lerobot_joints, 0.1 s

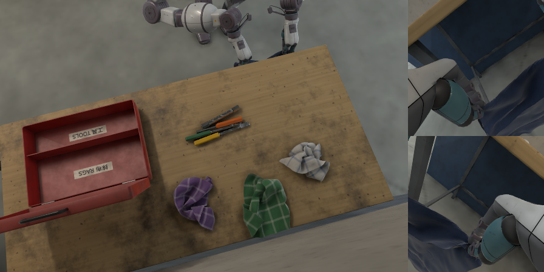R joints 59 27 -41 117 8 -83 42, 701 -60 611, 8 -1 -100, 99 10 8, 0, tips 21 42 153, 30 59 154, 6 57 153. L joints 61 45 -43 120 19 -72 48, 699 178 615, 9 0 -100, -99 9 -9, 0, tips 22 -45 153, 31 -61 154, 8 -58 153. Torso joints 266. Base. Camera 1444 -446 2020, -29 5 -96, 30 95 -4
{"right_j1.pos": 59.2, "right_j2.pos": 26.7, "right_j3.pos": -41.0, "right_j4.pos": 116.8, "right_j5.pos": 8.1, "right_j6.pos": -82.5, "right_j7.pos": 41.8, "right_grip.pos": 0, "right_thumb_x.pos": 21.4, "right_thumb_y.pos": 42.3, "right_thumb_z.pos": 153.1, "right_index_x.pos": 29.8, "right_index_y.pos": 58.9, "right_index_z.pos": 153.7, "right_middle_x.pos": 5.8, "right_middle_y.pos": 57.0, "right_middle_z.pos": 152.7, "left_j1.pos": 60.8, "left_j2.pos": 45.3, "left_j3.pos": -42.5, "left_j4.pos": 119.6, "left_j5.pos": 19.3, "left_j6.pos": -71.8, "left_j7.pos": 47.9, "left_grip.pos": 0, "left_thumb_x.pos": 21.6, "left_thumb_y.pos": -44.8, "left_thumb_z.pos": 153.3, "left_index_x.pos": 31.1, "left_index_y.pos": -60.9, "left_index_z.pos": 154.4, "left_middle_x.pos": 7.7, "left_middle_y.pos": -58.4, "left_middle_z.pos": 153.2, "t1.pos": 266.5, "forward.pos": 0.0, "left.pos": 0.0, "turn_left.pos": 0.0}

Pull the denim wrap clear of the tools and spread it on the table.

{"right_j1.pos": 57.0, "right_j2.pos": 25.1, "right_j3.pos": -39.2, "right_j4.pos": 115.6, "right_j5.pos": 7.1, "right_j6.pos": -81.9, "right_j7.pos": 39.7, "right_grip.pos": 0, "right_thumb_x.pos": 25.2, "right_thumb_y.pos": 73.7, "right_thumb_z.pos": 140.7, "right_index_x.pos": 28.2, "right_index_y.pos": 39.4, "right_index_z.pos": 144.6, "right_middle_x.pos": 6.8, "right_middle_y.pos": 50.2, "right_middle_z.pos": 148.8, "left_j1.pos": 58.2, "left_j2.pos": 43.7, "left_j3.pos": -40.5, "left_j4.pos": 118.6, "left_j5.pos": 18.4, "left_j6.pos": -71.5, "left_j7.pos": 45.9, "left_grip.pos": 0, "left_thumb_x.pos": 25.2, "left_thumb_y.pos": -78.1, "left_thumb_z.pos": 139.4, "left_index_x.pos": 28.2, "left_index_y.pos": -40.0, "left_index_z.pos": 144.1, "left_middle_x.pos": 6.9, "left_middle_y.pos": -50.5, "left_middle_z.pos": 149.0, "t1.pos": 282.6, "forward.pos": 0.0, "left.pos": 0.0, "turn_left.pos": 0.0}
